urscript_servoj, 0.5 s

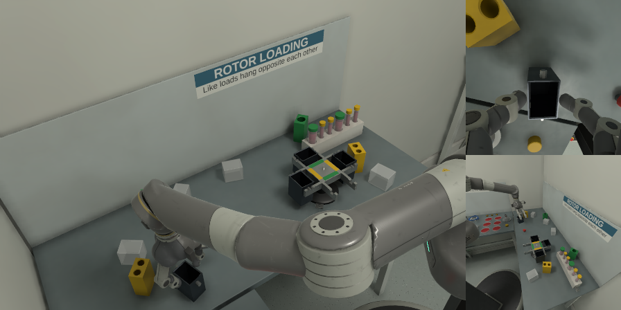R joints -45 86 -71 78 51 86 68, 686 64 89, -5 -9 -99, -53 -84 11, 47, tips 0 -37 176, 30 123 159, 0 34 178, -30 125 157. Torso joints 857. Base. Camera 412 621 980, 17 -74 -65, -98 -17 -6
servoj([-0.7939, 1.5003, -1.2441, 1.3688, 0.8818, 1.5047, 1.1883])
rq_move(176)
set_thumb([0.000, -0.037, 0.176])
set_index([0.030, 0.123, 0.159])
set_middle([0.000, 0.034, 0.178])
set_ring([-0.030, 0.125, 0.157])
set_torso([0.857])
set_base([0.000, 0.000, 0.0000])

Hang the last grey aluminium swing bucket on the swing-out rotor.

servoj([-0.7949, 1.5027, -1.2423, 1.3703, 0.8883, 1.4993, 1.1895])
rq_move(210)
set_thumb([0.000, -0.026, 0.174])
set_index([0.030, 0.121, 0.160])
set_middle([0.000, 0.018, 0.175])
set_ring([-0.030, 0.121, 0.160])
set_base([0.000, 0.000, 0.0001])
